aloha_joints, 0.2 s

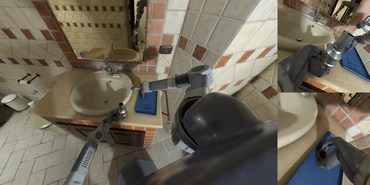R joints 60 81 -124 83 37 -47 92, 533 -396 21, 0 0 -100, 83 -56 0, 46, tips 15 15 125, 24 76 126, 7 76 126, -10 40 66, -21 39 60. L joints 27 18 -72 76 58 -21 26, 457 -138 28, -11 -86 -50, -99 13 0, 32, tips 15 -14 124, 15 -79 125, 6 -44 70, -10 -40 61, -21 -40 55. Torso joints 710. Base. Head -35 48. Camera 98 -46 671, 55 -38 -75, -57 -82 0
[0.479, 0.306, -1.263, 1.325, 1.007, -0.363, 0.450, 0.34, 0.015, -0.014, 0.124, 0.015, -0.079, 0.125, 0.006, -0.044, 0.070, -0.010, -0.040, 0.061, -0.021, -0.040, 0.055, 1.044, 1.413, -2.156, 1.442, 0.651, -0.814, 1.605, 0.48, 0.015, 0.015, 0.125, 0.024, 0.076, 0.126, 0.007, 0.076, 0.126, -0.010, 0.040, 0.066, -0.021, 0.039, 0.060, 0.710, 0.000, 0.000, 0.000, -0.604, 0.840]

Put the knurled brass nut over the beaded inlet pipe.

[0.478, 0.305, -1.262, 1.326, 1.005, -0.363, 0.452, 0.18, 0.018, -0.047, 0.116, 0.019, -0.046, 0.117, 0.006, -0.044, 0.067, -0.010, -0.040, 0.060, -0.021, -0.040, 0.053, 1.045, 1.413, -2.156, 1.442, 0.651, -0.814, 1.605, 0.32, 0.015, 0.016, 0.124, 0.024, 0.072, 0.126, 0.006, 0.075, 0.125, -0.010, 0.040, 0.065, -0.021, 0.039, 0.059, 0.710, 0.000, 0.000, 0.000, -0.603, 0.840]
